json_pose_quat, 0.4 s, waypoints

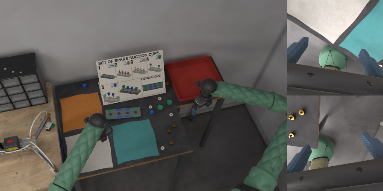R 600 -434 1050, 0 0 -100, 0 -100 0, 110. L 762 144 1050, 0 0 -100, 0 -100 0, 110. Base. Camera 55 475 2602, 43 -37 -82, -61 -79 4
{"right": {"position": [0.600, -0.434, 1.050], "rotation": [0.000, -1.000, 0.000, 0.001], "gripper": 0.110}, "left": {"position": [0.762, 0.144, 1.050], "rotation": [0.001, -1.000, 0.000, 0.001], "gripper": 0.110}, "base": [0.000, 0.000, 0.000]}

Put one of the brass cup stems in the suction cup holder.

{"right": {"position": [0.598, -0.434, 1.051]}, "left": {"position": [0.761, 0.144, 1.050]}, "base": [0.004, 0.000, -0.008]}
